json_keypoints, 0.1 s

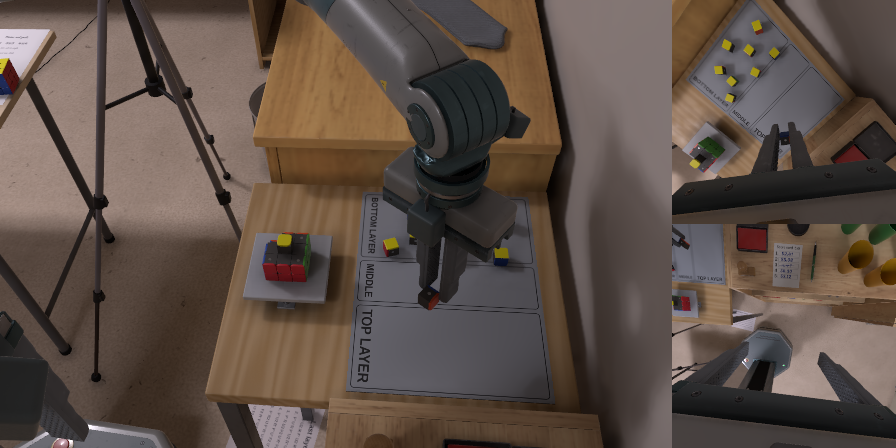R 422 -132 1196, 0 0 -100, 0 -100 0, 128. L 663 237 976, 1 0 -100, 84 -54 1, 17. Base. Camera 648 -196 1603, -14 62 -77, 98 17 -5
{"right": {"points": [422.2, -131.9, 1316.2, 421.9, -57.9, 1196.2, 421.9, -205.9, 1196.2]}, "left": {"points": [661.7, 237.3, 1096.5, 678.8, 227.1, 976.7, 647.6, 247.2, 976.3]}, "base": [0.0, 0.0, 0.000]}

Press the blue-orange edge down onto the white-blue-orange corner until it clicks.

{"right": {"points": [422.1, -131.6, 1316.3, 422.0, -57.7, 1196.2, 422.0, -205.7, 1196.4]}, "left": {"points": [602.3, 257.6, 1099.6, 616.6, 257.4, 979.6, 587.3, 258.1, 979.7]}, "base": [0.1, 0.0, 0.000]}
